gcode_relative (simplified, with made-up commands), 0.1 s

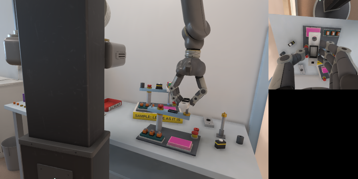R 217 -353 201, -1 2 -100, 23 97 2, 29, tips 0 -26 174, 30 26 178, 0 26 177, -30 26 178. Base. Camera -499 -290 385, 95 22 -21, 23 -97 4

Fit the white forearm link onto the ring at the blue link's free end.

G91 G1 X2.2 Y-1.0 Z-1.0 A0.0 B-0.5 C0.0 S13.6
